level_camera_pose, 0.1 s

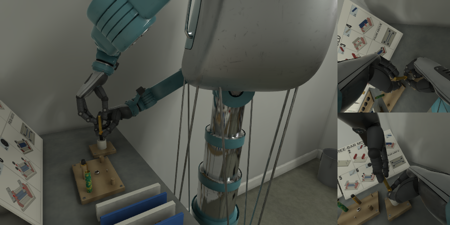R -210 296 616, -13 46 -88, -99 0 14, 0, tips 15 36 124, 16 56 125, 7 45 63. L -212 238 611, 32 94 -15, 91 -25 34, 17, tips 15 -31 124, 24 -62 125, 7 -63 125. Base. Camera 1157, 1 33 94, 100 -3 0
R448574404487546412401500514000t500500500i500500500m500500500 L447559403532594485591475534017t500500500i500500500m500500500 B500500500

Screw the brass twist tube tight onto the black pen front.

R447574404t502519493i503484494 L447560403536593502563474573017t500501500
